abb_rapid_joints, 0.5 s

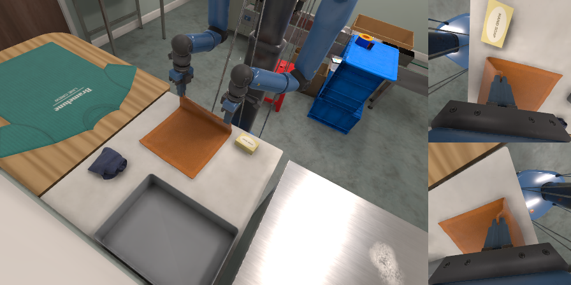R joints -2 -20 131 0 -109 -73, 307 -206 127, 4 1 -100, -97 25 -3, 3. L joints -34 -8 121 1 -110 -56, 329 45 129, 4 -4 -100, 100 0 4, 3. Torso joints 762. Base. Camera 933 242 800, -56 -22 -80, -50 86 11
T_ROB_R: MoveAbsJ [-1.9,-20.2,130.8,0.5,-108.6,-73.2], vmax, fine, tool0;
T_ROB_R: g_MoveTo 3.0;
T_ROB_L: MoveAbsJ [-33.9,-8.2,121.2,0.6,-110.1,-55.8], vmax, fine, tool0;
T_ROB_L: g_MoveTo 2.7;
Set_torso [762.1];
Set_base [0.0,0.0,0.0];

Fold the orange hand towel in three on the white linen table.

T_ROB_R: MoveAbsJ [-0.6,-9.9,108.5,-0.1,-98.4,-74.7], vmax, fine, tool0;
T_ROB_R: g_MoveTo 0.0;
T_ROB_L: MoveAbsJ [-28.8,1.2,97.1,0.1,-98.3,-61.1], vmax, fine, tool0;
T_ROB_L: g_MoveTo 1.2;
Set_base [0.1,0.0,0.0];
